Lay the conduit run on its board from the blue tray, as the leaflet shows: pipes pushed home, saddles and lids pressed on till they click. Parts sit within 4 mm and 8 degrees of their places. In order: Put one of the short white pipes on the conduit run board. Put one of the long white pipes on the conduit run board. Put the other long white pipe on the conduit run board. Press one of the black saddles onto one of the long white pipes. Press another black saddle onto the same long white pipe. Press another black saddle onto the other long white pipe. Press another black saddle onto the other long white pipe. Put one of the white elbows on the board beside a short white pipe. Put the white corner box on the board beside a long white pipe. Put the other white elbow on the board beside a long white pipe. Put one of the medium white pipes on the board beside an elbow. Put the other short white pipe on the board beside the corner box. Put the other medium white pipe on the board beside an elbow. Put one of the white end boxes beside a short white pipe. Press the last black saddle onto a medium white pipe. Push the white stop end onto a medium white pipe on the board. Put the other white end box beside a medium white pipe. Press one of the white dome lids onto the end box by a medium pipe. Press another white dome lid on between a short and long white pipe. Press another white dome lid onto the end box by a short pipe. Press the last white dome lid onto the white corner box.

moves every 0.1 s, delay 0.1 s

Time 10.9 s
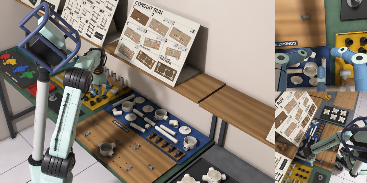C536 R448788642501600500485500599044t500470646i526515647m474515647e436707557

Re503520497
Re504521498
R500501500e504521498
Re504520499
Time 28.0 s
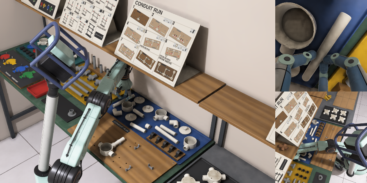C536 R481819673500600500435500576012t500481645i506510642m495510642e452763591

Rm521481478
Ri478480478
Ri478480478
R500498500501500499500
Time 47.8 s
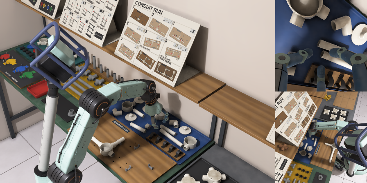C536 R528810608529596504563484424039t500473646i524514647m476514646e454727543

Rt500526489i490494500m510494500
Rt500529481i493496500m507496500
Rt500527479i496498499
Rt500521482
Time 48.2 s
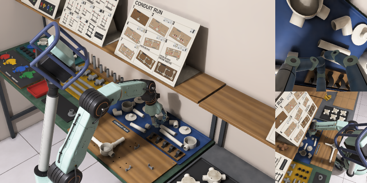C536 R528810608529596504563484424007t500504632i513508647m487508647e454727543

Rt500517484
Rt500512488
Rt500506489
hold
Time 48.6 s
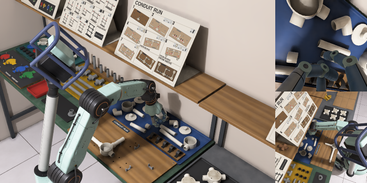C536 R528810608529596504563484424019t500525613i512507647m488507647e454727543

Rt500500496
Rt500500496
Rt500500496
R500501501
R501507502498500502500
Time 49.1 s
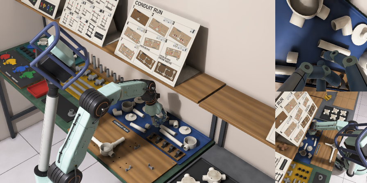C536 R528810608529596504563484424020t500526605i512507647m488507647e454727543

R501513503496500505500
R501517503
R501515501499501501500
R500509499t500500501
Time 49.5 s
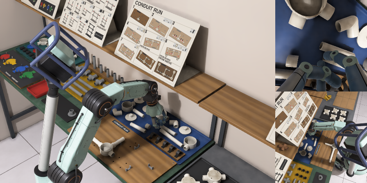C536 R529815609525597500563484424020t500527604i512507647m488507647e457730546

hold
Rt500500502
Rt500500502
Rt500500502
R502500498
R503500497t500500501
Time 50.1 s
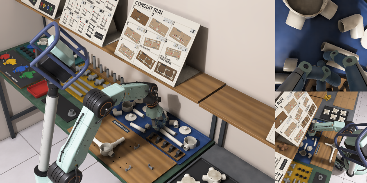C536 R529817609525597500563484424020t500527607i512507647m488507647e457730547

R504500496
R504500495
R504500495
R503500496
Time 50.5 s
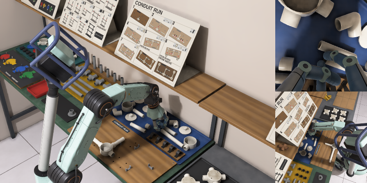C536 R530817607525597500563484424020t500527608i512507647m488507647e458730546

R503500496
R504500496
R504500495
R504500495
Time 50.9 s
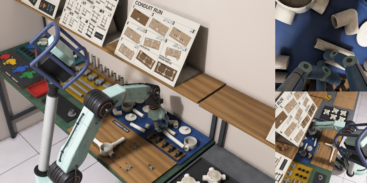C536 R532817605525597500563484424020t500527608i512507647m488507647e458730546

hold
hold
hold
R500491500t500489517i502501500m498501500
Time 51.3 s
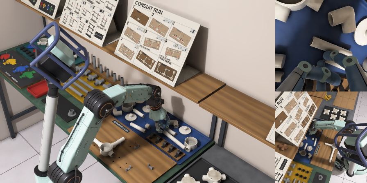C536 R533817604525597500563484424020t500527608i512507647m488507647e458730545

R501483498501503500500t500454538i511506500m489506500
R504485494504510500500t500454534
R508492490507518501500t500464519
R512497485510526501500t500483505
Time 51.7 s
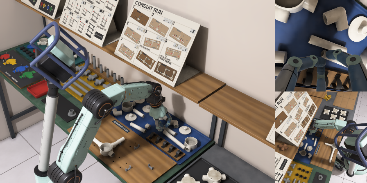C536 R533812603525597501557486419019t500492641i519511646m481511647e457729544

R514498482512531502500
R514498481512533503500
R515498481512534503500t500498500
R515498481512534504500
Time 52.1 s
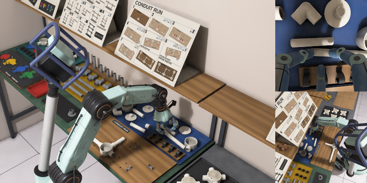C536 R539811596523597507518503402035t500475646i523513647m477513647e457728540

R515498481511534505500
R515499481510533506500
R515500481509533506500
R514502482508532507500
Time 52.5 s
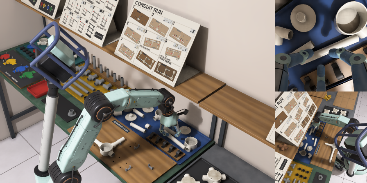C536 R545810589521597512472517406036t500474646i523513647m477513647e459728537

R513503484507530507500
R510503487505523506500
R507502492503515504500
R504501496501508502500
